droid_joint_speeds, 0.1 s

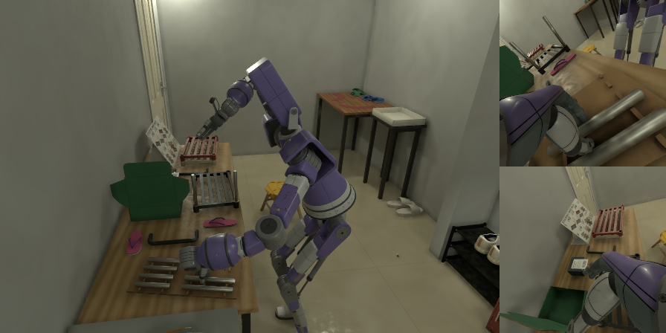R joints 10 134 34 135 -99 73 6, 477 -238 422, 74 26 -62, 4 -93 -35, 96, tips 15 -12 123, 21 106 124, 4 106 125, -13 107 122. L joints 72 49 -56 61 104 -82 -103, 476 307 23, 0 0 -100, 22 98 0, 30, tips 15 -24 125, 21 -69 125, 4 -69 125, -13 -69 122. Torso joints 431. Base. Camera 407 1249 955, -11 -89 -43, -99 13 -1

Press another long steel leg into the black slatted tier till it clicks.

[0.00, 0.00, 0.00, 0.00, 0.00, 0.00, 0.00, 0.00, 0.000, 0.000, 0.000, 0.000, 0.000, 0.000, 0.000, 0.000, 0.000, 0.000, 0.000, 0.000, 0.00, 0.00, 0.00, 0.00, 0.00, 0.00, 0.00, 0.78, -0.001, -0.025, 0.000, 0.000, 0.025, 0.000, 0.000, 0.025, 0.000, 0.005, 0.025, 0.000, 0.000, 0.000, 0.000, 0.00]
